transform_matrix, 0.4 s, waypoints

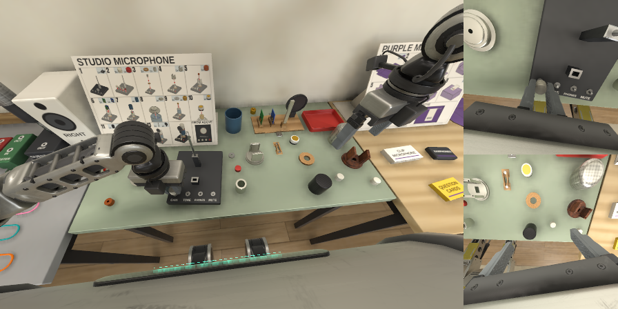R 330 -340 191, 0 0 -100, 26 -97 0, 110. L 300 142 56, 0 0 -100, -11 -99 0, 20. Base. Head -6 55. Camera 112 -8 475, 57 -6 -82, -11 -99 0
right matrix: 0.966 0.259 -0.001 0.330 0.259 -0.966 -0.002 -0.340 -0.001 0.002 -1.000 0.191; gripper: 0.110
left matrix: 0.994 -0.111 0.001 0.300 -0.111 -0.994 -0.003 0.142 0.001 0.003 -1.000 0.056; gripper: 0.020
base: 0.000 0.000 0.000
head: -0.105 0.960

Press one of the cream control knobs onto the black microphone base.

right matrix: 0.966 0.258 -0.001 0.330 0.258 -0.966 -0.002 -0.340 -0.002 0.002 -1.000 0.191
left matrix: 0.994 -0.111 0.001 0.300 -0.111 -0.994 -0.003 0.144 0.001 0.003 -1.000 0.049; gripper: 0.000
